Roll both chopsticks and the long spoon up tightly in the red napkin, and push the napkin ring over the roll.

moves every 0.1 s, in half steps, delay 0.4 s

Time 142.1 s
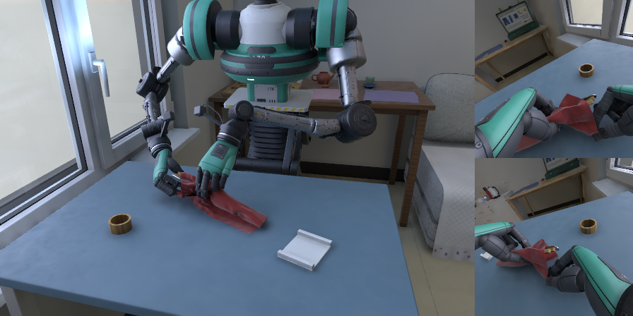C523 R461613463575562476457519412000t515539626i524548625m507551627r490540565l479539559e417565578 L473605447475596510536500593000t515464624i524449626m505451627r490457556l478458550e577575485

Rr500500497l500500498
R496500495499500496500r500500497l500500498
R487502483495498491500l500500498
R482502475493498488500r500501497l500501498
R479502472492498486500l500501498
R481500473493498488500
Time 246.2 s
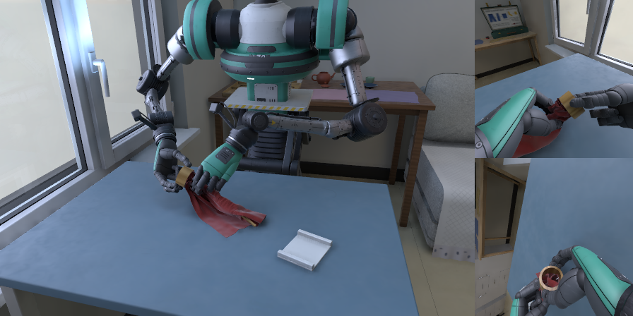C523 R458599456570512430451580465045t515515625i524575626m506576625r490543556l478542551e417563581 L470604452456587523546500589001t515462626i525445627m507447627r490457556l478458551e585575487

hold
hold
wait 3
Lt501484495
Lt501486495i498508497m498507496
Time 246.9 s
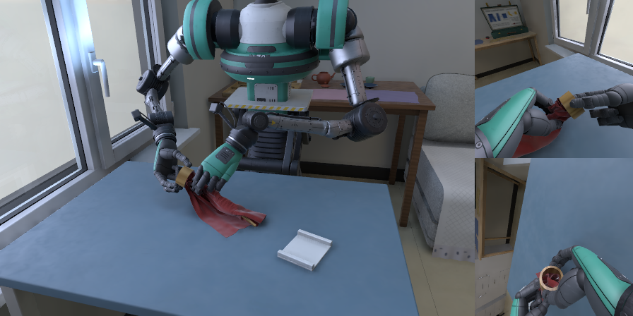C523 R458599456570512430451580465045t515515624i524575625m506576625r490543556l478542551e417563581 L470604452456587523546500589001t515462626i525445627m507447627r490457556l478458551e585575487

Lt501487496i498507498m499506497
Lt501488497r500501501l501500501
Lt501489497r500501502l501501502
Lt500490497i498506498m499505498r500501503l501501503
hold
Lr500501502l500501502
Lt500491497r500501502
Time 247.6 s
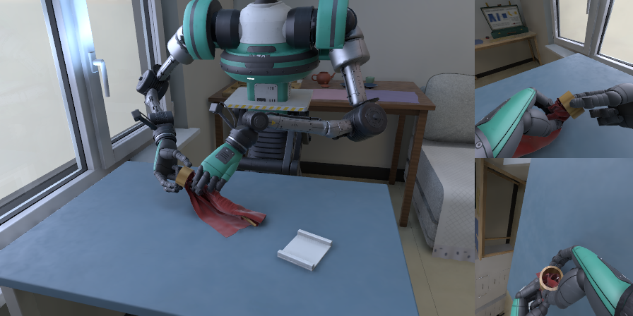C523 R458599456570512430451580465045t515515624i524575625m506576625r490543556l478542551e417563581 L470604452456587523546500589001t515462626i525445627m507447626r490457557l478458551e585575487

Ll500500502
R499498496500498500500
R497498493500496500500 Lr500500501
R497498493500496500500 Lm500504498
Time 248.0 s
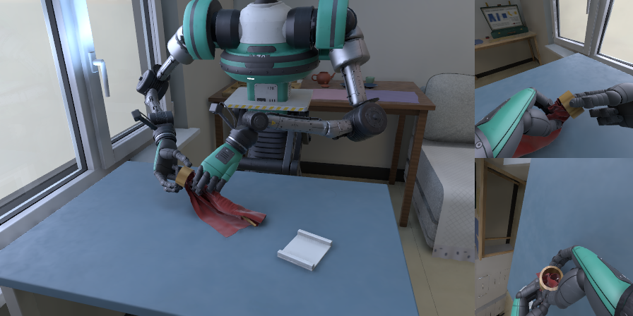C523 R458598456570512430451580465045t515515624i524575625m506576625r490543556l478542551e417563581 L470604452456587523546500589001t515462626i525445627m507447626r490458560l479460554e585575487

R497498493502496499500 Lt500491498l501501500
R497498493502496499500
R497498493500496500500e484488485
Re488492490
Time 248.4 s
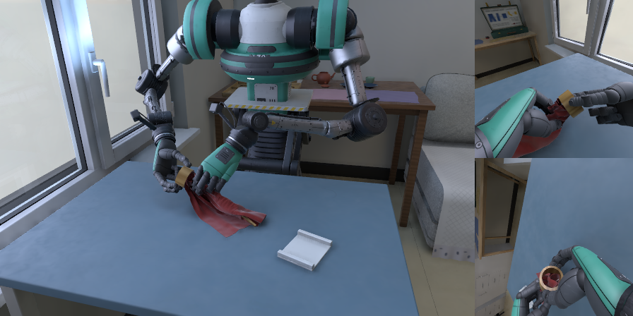C523 R458598455571512431452580464045t515515624i524575625m506576625r490543556l478542551e416562579 L470604452456587523546500589001t515462625i524445627m506448626r490459561l478460556e585575487

R499500498
Ll500500501
hold
hold
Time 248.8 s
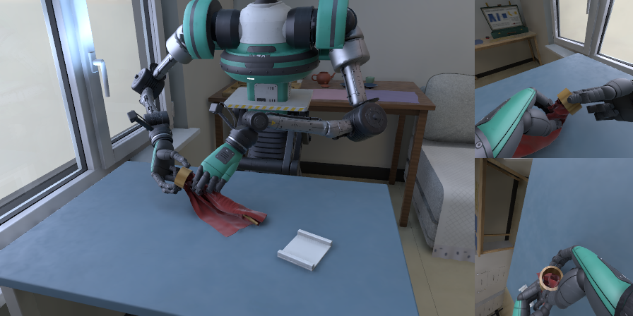C523 R458598454573512433453580463045t515515624i524575625m506576625r490543556l478542551e413560577 L470604452456587523546500589000t515461626i525445627m507448626r491459562l479461556e585576487

R506500498
R509502496500504500500
R512504498500506500500
R515502499498506501500
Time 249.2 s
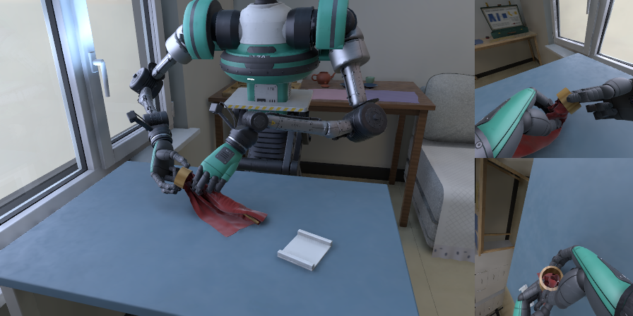C523 R458598454573512433453580463045t515515624i524575625m506576625r490543556l478542551e413560576 L470604452456587523546500589000t515461626i525445627m507448626r490459562l479461557e585576487

R513502501498508501500
R513504506498512501500
R514504508498514501500
R512502508498512501500
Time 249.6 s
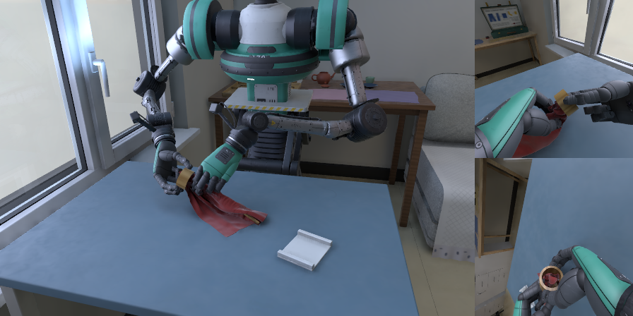C523 R460599453571512431452580464045t515515624i524575625m506576625r490543556l478542551e417564577 L470604452456587523546500589000t515461626i524445627m507448626r490459562l479461557e585576487

R507500506498508501500
hold
hold
hold
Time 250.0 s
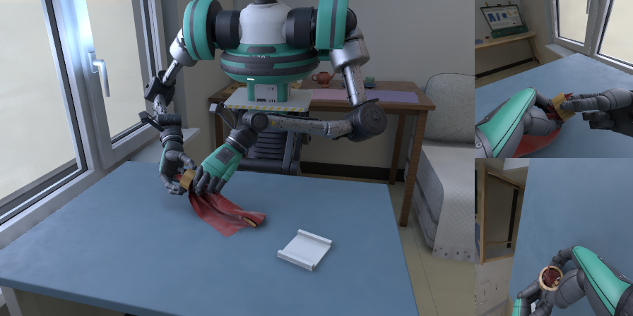C523 R462600454565512425448579468045t515515624i524575625m506576625r490543556l478542551e425570581 L470604452456587523546500589000t515461626i524447626m507448626r490459562l479461557e585576487

Lt501493498i499503499m499503499
Lt500501499i500495500m500495500r500501501
Lt500517500i501480501m500479501r499500502l500500502
Rt500518497 Lt500528499i502468500m500474499
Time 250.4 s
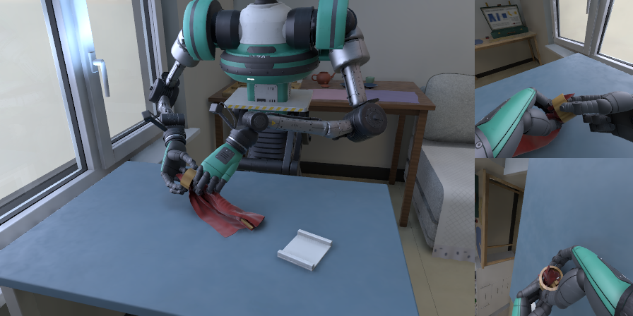C523 R462600455563511424447579468045t515515624i524575625m506576625r490543556l478542551e427571582 L470604452456587523546500589000t515461626i524447626m507448626r490459562l479461557e585576487

Lt500527499i500474499m499478499r500500502
Li498478497m499484499r500500502l500500501
Ll500500501
Li499498500m500495500r500500502
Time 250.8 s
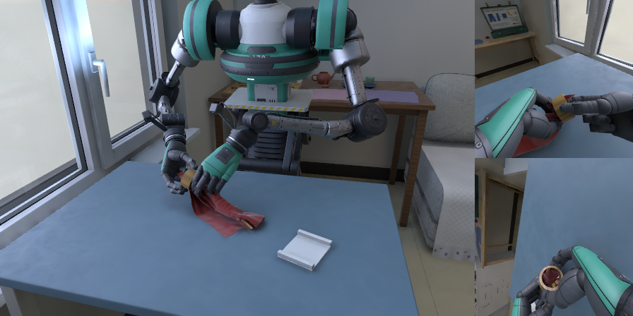C523 R462600455563511423447579468045t515515624i524575625m506576625r490543556l478542551e427571582 L470604452456587523546500589028t515474626i524432627m507431627r490459563l479461558e585576487

Li501503501r500501501
hold
L502500499i501503500
R501500502 L513508495i500501500
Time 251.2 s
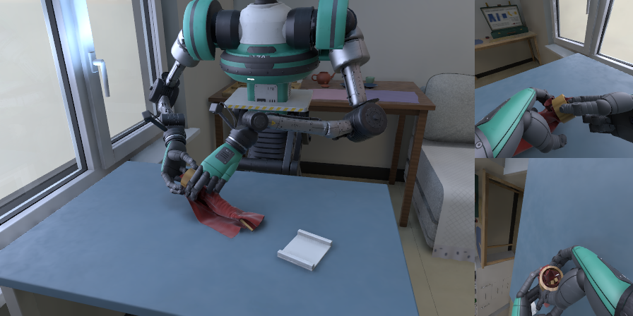C523 R462600455563511424447579468045t514515624i524575625m506576625r490543556l478542551e427571582 L470604452456587523546500589062t515491624i523411624m506416626r490459565l478461559e585576487

R501500504 L522514490
R501500504 L527518486
R501500504 L527518486
R501500504 L525518486
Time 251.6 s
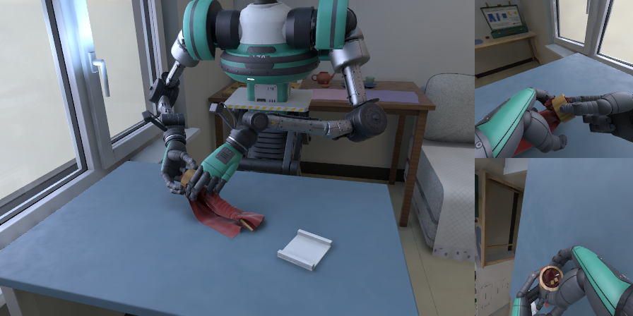C523 R462600455563511424447579468045t514515624i524575625m506576625r490543556l478542551e427571582 L471605452456587523546500589061t515491624i524415625m506415625r490460566l478461559e586576487

R501500504 L524518489
Rt502518497 L513510495
hold
L500502500
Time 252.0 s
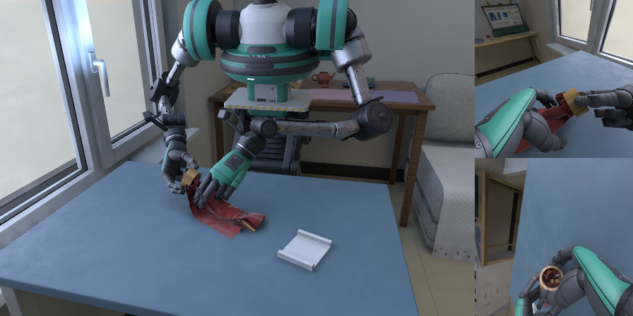C523 R463600456563511424447579468045t514515624i524575625m506576625r490543556l478542551e427571583 L477609449456587523546500589061t515491624i524415625m506415625r490460566l478461559e590575488

hold
Lr500499500
hold
hold
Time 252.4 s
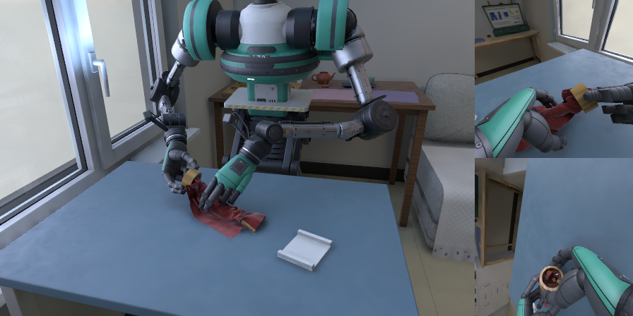C523 R463600456563511424447579468045t514515624i524575625m506576625r490543556l478542551e427571583 L479610448456587523546500589061t515491624i524415625m506415625r490460566l478461559e592575488

hold
hold
L500498500495500491500t500499500
L498496501491500482500t501495500i500503500m500503499r500500499
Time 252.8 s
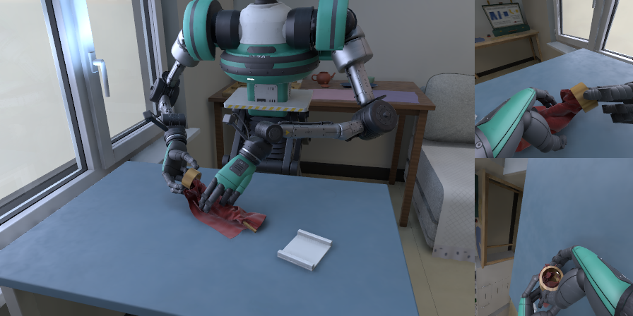C523 R463600456563511424447579468045t514515624i524575625m506576625r490543556l478542551e427571583 L479611448456587523546500589061t515491624i524415625m506415625r490459566l478461559e592575488

L496496501490500480500t500497500m500502500r500501500
L496496501490500480500i500501500
L498496501488500479500t500494500i500503500m500503500r500500499l501500499
Rt503518497 L499496503489500481500t500496500i500505500m500505500r500500501l501500500
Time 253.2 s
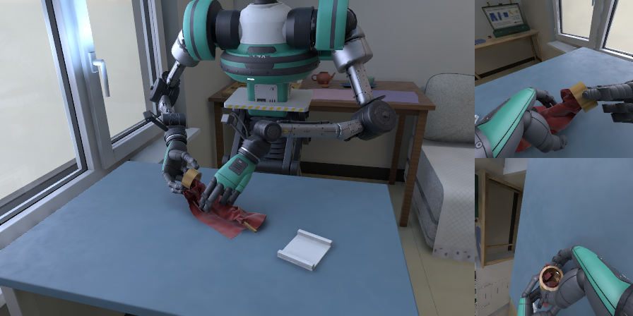C523 R463600456563511424447579468045t514515624i524575625m506576625r490543556l478542551e427571583 L479610448461590520546500589059t515490624i524416625m506416625r490459566l478461559e590575487

L498496501493500488500i500502500m500502500r500499500
Li500502500m500501500r500500501
Lt500498500i500501500m500501500
Lt500494500i500503500m500503500r500500498l500500498
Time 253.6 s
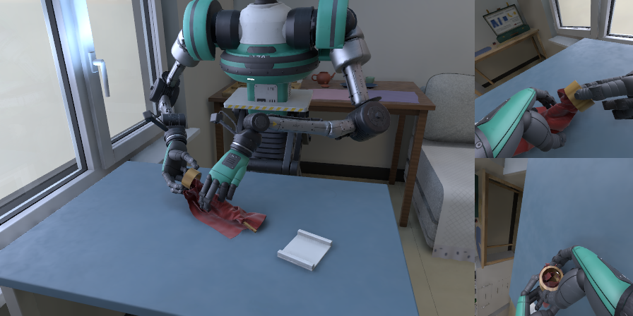C523 R463600456563511424447579468045t514515624i524575625m506576625r490543556l478542551e427571583 L479610448475596513546500589050t515484624i524420625m506420625r490460565l479461559e585574485

Lt500497500i500504500m500505500r499500500l500501500
Lt500497500i500502500m500502500r500500499
Lt500501500i500502500m500502500r500500501l500500501
Lt500498500
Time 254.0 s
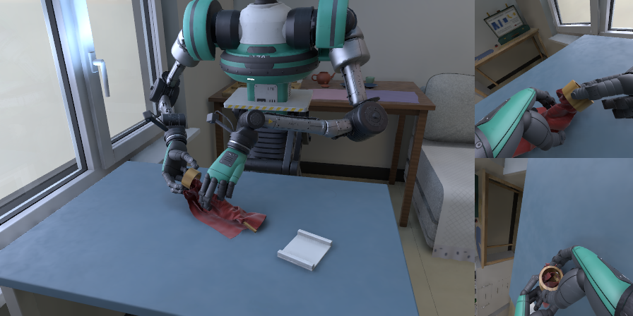C523 R463600456563511424447579468045t515515624i524575625m506575625r490543556l478542551e427571583 L479610448477597512546500589045t515482624i524422625m506422625r490460566l479461559e584574485

Lt500493499i500504499m500503499r500499498l500499498
Lt500497500i500504500m500504500r500500501l500500501
Rt500518497 Lt500497500i500502500m500502500r500501500l501500500
Lt500495499i500503500m500504500r500500498l501500499
Lt500493498i500504499m500504499r500500497
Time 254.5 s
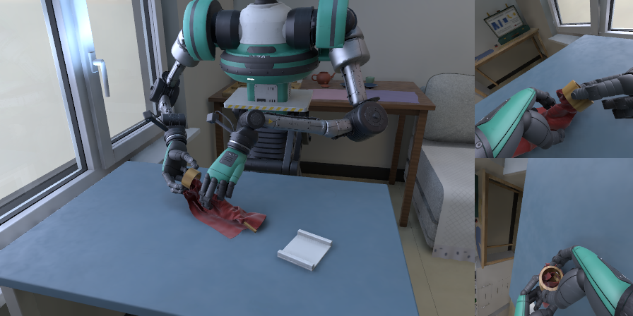C523 R463600456563511424447579468045t515515624i524575625m506575625r490543556l478542551e427571583 L479610448477597512546500589038t515478624i524426625m506425625r490460565l479461559e584574485

Lr500500497l501500497
Lt500496500i500503500m500503500r500500497
Lm500502500l500500498
Lt500498500i500502500r500500497l500500498
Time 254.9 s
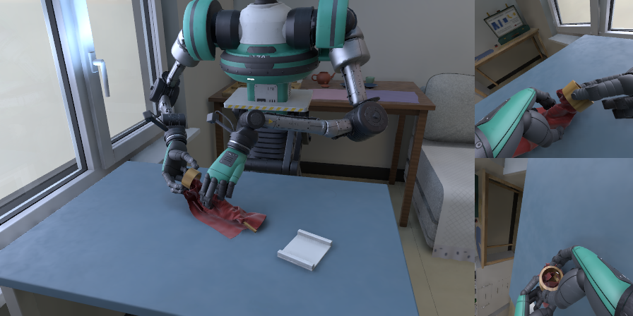C523 R463600456563511424447579468045t515515624i524575625m506575625r490543556l478542551e427571583 L479610448477597512546500589027t515472623i524430625m506430625r490460564l479461558e584574485

Lt500497500i500503500m500503500r500500497l500500498
Lt500497500l500499498
Lt500497500i500503500r500499497l500499498
Lt500497500i500503500m500503500l500499498
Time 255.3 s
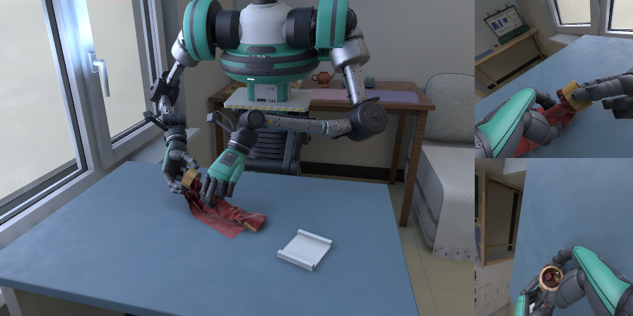C523 R463600456563511424447579468045t514515624i524575625m506575625r490543556l478542551e427571583 L479610448477597512546500589020t515469623i524433625m506433624r490460561l479460555e584574485

Lt500497499m500503499l500499498
Li500502500r500499499
Lt500499500m500501500r499498500
Lt500502501l500500501
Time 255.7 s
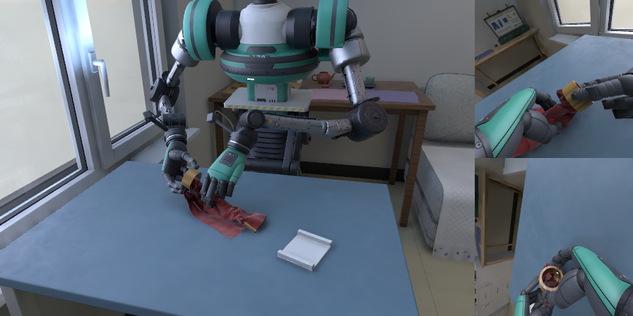C523 R463600456563511424447579468045t514515624i524575625m506575625r490543556l478542551e427571583 L479610448477597512546500589014t516465623i524437625m506436624r490459558l479460552e584574485

Lt500503501i500499500m500499501r500500502l501501502
Lt500501500i500501500m500501500r500501503l501501503
Lt500497499i500502499m500502499r500500502l501500501
Lt500495499m500503499r500499499l500499499
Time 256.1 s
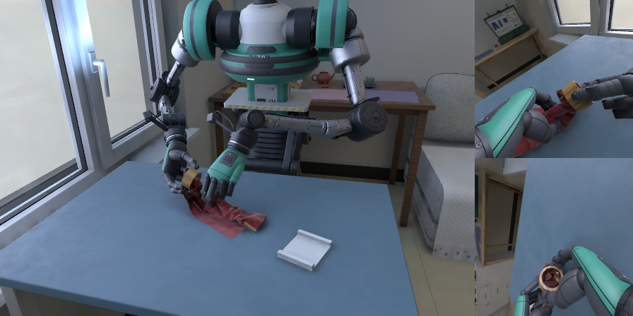C523 R463600456563511424447579468045t514515624i524575625m506575625r490543556l478542551e427571583 L479610448477597512546500589011t516464623i524438625m506438624r490458557l478459552e584574485

hold
Lr500499497l500499498
hold
Li500501500
Lm500501500
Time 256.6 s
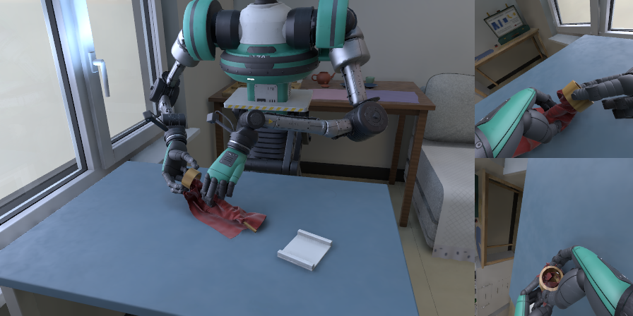C523 R463600456563511424447579468045t514515624i524575625m506575625r490543556l478542551e427571583 L479610448477597512546500589007t516462622i524440624m506440624r490458559l479459553e584574485

R501506497502500506500 Lt500499500
R500512496504500509500
R504510494503500507500 Li499501501
R509506495 Lt500499500m500501500
R511506494
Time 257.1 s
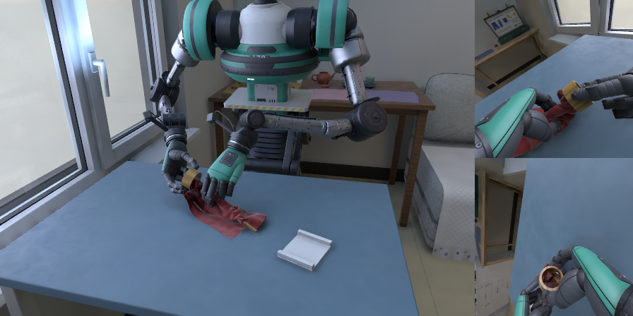C523 R463600456563512424447579468045t514515624i524575625m506575625r490543556l478542551e427571583 L479610448477597512546500589004t516461622i524441624m506441624r490457557l478458551e584574485

R511506494 Lt500498500i500502500m500502500
R511506494
R509504495 Li500502499
R506502498 Lt500498499i500502499m500502500
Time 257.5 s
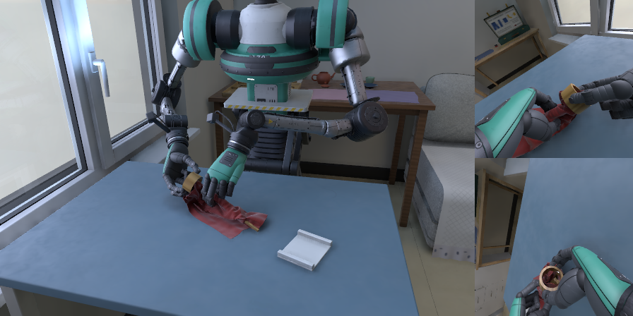C523 R464602455563516424444577470045t514515624i524575625m506575625r490543556l478542551e429573581 L479610448477597512546500589003t516460622i523442625m506442624r490457556l478458551e584574485

hold
hold
hold
hold
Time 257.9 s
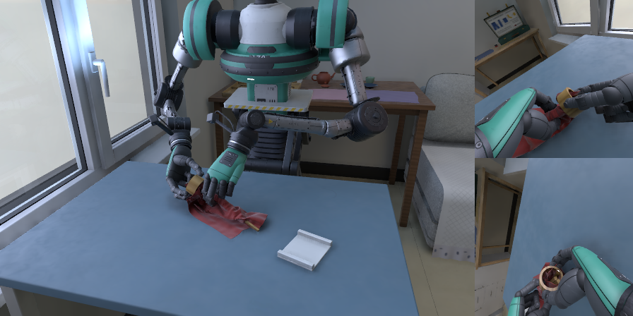C523 R466604453563516424444577470045t514515624i524575625m506575625r490543556l478542551e431575580 L479610448477597512546500589000t516459622i523443624m506443624r490457556l478458551e584574485

hold
R507502495
R514504492 L501498502
R518504491e508508488
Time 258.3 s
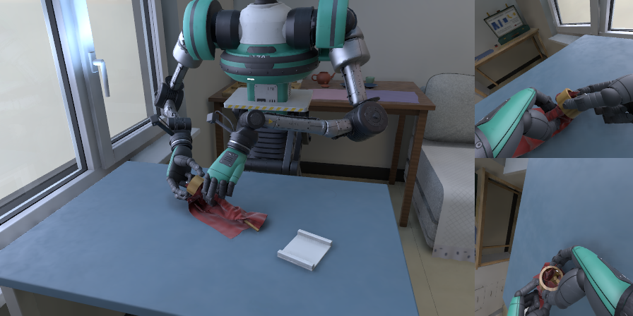C523 R466604453563516424444577470045t514515624i524575625m506575625r490543556l478542551e431575580 L479610448477597512546500589000t516458622i523444624m506444624r490457556l478458551e584574485

R518504491t502520497m500490498e508506488 L500498500
Re508504493 L500498500
hold
hold
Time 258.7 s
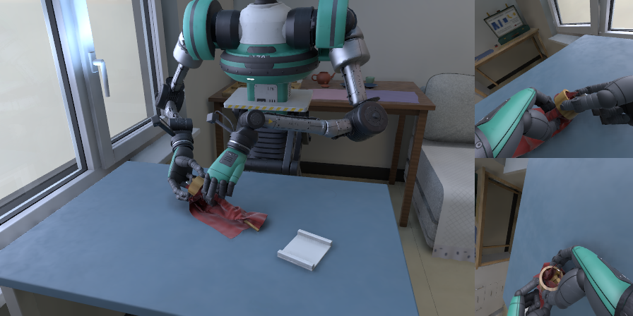C523 R468604452563516424444577469045t514515624i524575625m506575625r490543556l478542551e433576579 L479610448477597512546500589000t516458622i523444624m506444624r490457556l478458551e584574485

hold
hold
hold
R498498501
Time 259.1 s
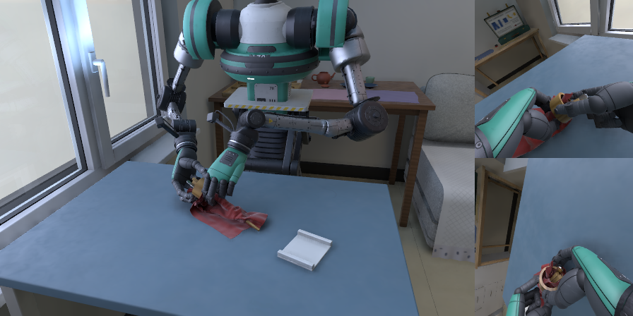C523 R470605451563516424444577470045t515515624i524575625m506575626r490543556l478542551e434577578 L479610448477597512546500589000t516458622i523444624m506444624r490457556l478458551e584574485

R495496504
R493496505
R493496505
R493496503
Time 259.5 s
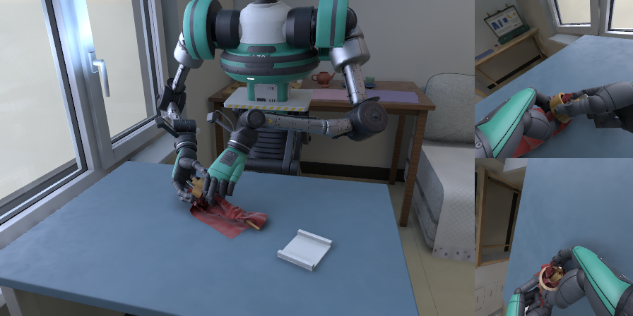C523 R470605451563516424444577470045t515515624i524575625m506575626r490543556l478542551e434577578 L479610448477597512546500589000t516458622i523444624m506444624r490457556l478458551e584574485

R493496503
hold
R498498501
hold
